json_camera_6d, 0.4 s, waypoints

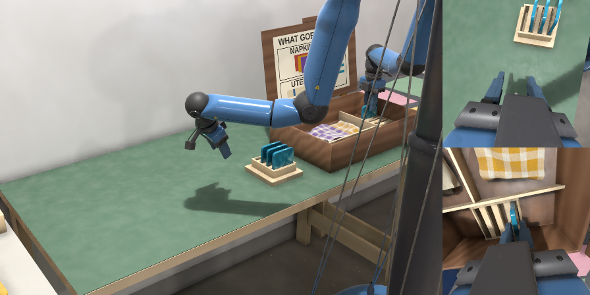R 608 -166 2217, 1 91 42, -59 -34 74, 17. L -1 5 1725, 29 57 77, 62 50 -61, 50. Base. Camera 1678, -1 -91 -42
{"right": {"position": [0.608, -0.166, 2.217], "rotation": [-0.810, 0.253, -0.529, -0.587, -0.340, 0.735], "gripper": 0.017}, "left": {"position": [-0.001, 0.005, 1.725], "rotation": [0.729, -0.652, 0.206, 0.617, 0.498, -0.609], "gripper": 0.050}, "base": [0.000, 0.000, 0.000]}

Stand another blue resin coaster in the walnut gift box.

{"right": {"position": [0.608, -0.168, 2.216], "rotation": [-0.811, 0.253, -0.528, -0.586, -0.339, 0.736], "gripper": 0.023}, "left": {"position": [-0.001, 0.005, 1.725], "rotation": [0.729, -0.652, 0.206, 0.617, 0.498, -0.609], "gripper": 0.050}, "base": [0.000, 0.000, 0.000]}
